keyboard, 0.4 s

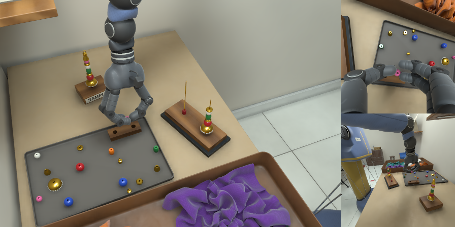R -115 714 604, 3 93 -37, -85 -18 -50, 5, tips 0 -15 159, 15 10 159, -15 14 160. Base. Camera 820, 1 75 66, 100 -1 0

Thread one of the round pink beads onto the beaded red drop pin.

> d86 r34 w13 x3
